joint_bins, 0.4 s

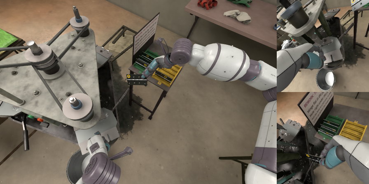R joints 83 99 -41 110 95 -66 108, 663 -562 870, 36 65 -67, 22 -75 -62, 0, tips 22 49 153, 29 67 154, 7 65 153. L joints 121 21 -81 119 57 -93 77, 630 -135 782, -13 4 -99, -95 29 13, 0, tips 45 -96 117, 40 -136 149, 7 -50 80. Torso joints 209. Base. Camera 512 -158 1461, 18 -44 -88, -85 -52 8

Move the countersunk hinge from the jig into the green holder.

123 140 128 127 74 145 154 0 128 128 128 128 128 128 128 128 128 128 128 128 128 128 128 128 0 128 128 128 128 128 128 128 128 128 127 128 128 128
